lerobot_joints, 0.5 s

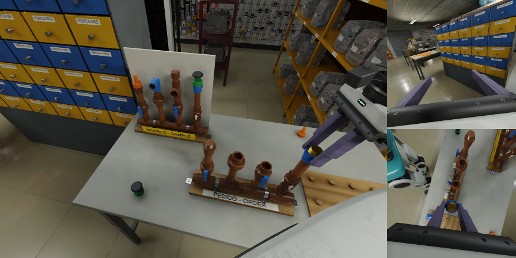R joints 106 113 -86 133 -74 98 -38, 250 -402 274, 10 18 -98, 87 -49 0, 38. L joints -38 21 40 134 -141 29 1, 416 485 243, 96 20 -21, 21 -98 0, 128. Torso joints 395. Base. Head -24 45. Camera 144 -33 606, 65 -29 -71, -41 -91 0
{"right_j1.pos": 106.2, "right_j2.pos": 112.9, "right_j3.pos": -86.1, "right_j4.pos": 133.2, "right_j5.pos": -73.8, "right_j6.pos": 98.4, "right_j7.pos": -37.7, "right_grip.pos": 30, "left_j1.pos": -38.1, "left_j2.pos": 20.7, "left_j3.pos": 39.8, "left_j4.pos": 133.6, "left_j5.pos": -141.2, "left_j6.pos": 29.3, "left_j7.pos": 0.7, "left_grip.pos": 100, "t1.pos": 394.7, "forward.pos": 0.0, "left.pos": 0.0, "turn_left.pos": 0.0, "pan.pos": -23.9, "tilt.pos": 45.1}

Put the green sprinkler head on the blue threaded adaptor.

{"right_j1.pos": 106.3, "right_j2.pos": 112.3, "right_j3.pos": -84.8, "right_j4.pos": 132.9, "right_j5.pos": -72.8, "right_j6.pos": 99.7, "right_j7.pos": -37.1, "right_grip.pos": 48, "left_j1.pos": -38.1, "left_j2.pos": 20.7, "left_j3.pos": 39.8, "left_j4.pos": 133.5, "left_j5.pos": -141.1, "left_j6.pos": 29.3, "left_j7.pos": 0.7, "left_grip.pos": 100, "t1.pos": 395.0, "forward.pos": 0.0, "left.pos": 0.0, "turn_left.pos": 0.0, "pan.pos": -23.8, "tilt.pos": 45.0}
